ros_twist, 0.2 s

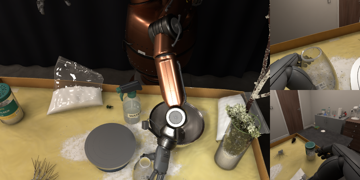R 550 -31 363, 21 72 -66, 92 -37 -11, 81, tips 13 -10 103, 18 89 104, 3 90 105, -11 90 102. L 623 560 41, 49 -31 -81, -54 -84 0, 81, tips 13 17 100, 17 -94 102, 4 -97 102, -11 -97 98. Camera 876 816 834, -44 -52 -73, -76 65 0

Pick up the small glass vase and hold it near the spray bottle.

right_twist: {linear: {x: 0.000, y: 0.000, z: 0.000}, angular: {x: 0.00, y: 0.00, z: 0.00}}
right_gripper: {position: 0.081}
right_thumb: {thumb_x: 0.000, thumb_y: 0.000, thumb_z: 0.000}
right_index: {index_x: 0.000, index_y: 0.000, index_z: 0.000}
right_middle: {middle_x: 0.000, middle_y: 0.000, middle_z: 0.000}
right_ring: {ring_x: 0.000, ring_y: 0.000, ring_z: 0.000}
left_twist: {linear: {x: 0.000, y: 0.000, z: 0.000}, angular: {x: 0.00, y: 0.00, z: 0.00}}
left_gripper: {position: 0.081}
left_thumb: {thumb_x: 0.000, thumb_y: -0.013, thumb_z: 0.008}
left_index: {index_x: -0.001, index_y: 0.024, index_z: 0.008}
left_middle: {middle_x: 0.000, middle_y: 0.017, middle_z: 0.007}
left_ring: {ring_x: 0.000, ring_y: 0.017, ring_z: 0.010}
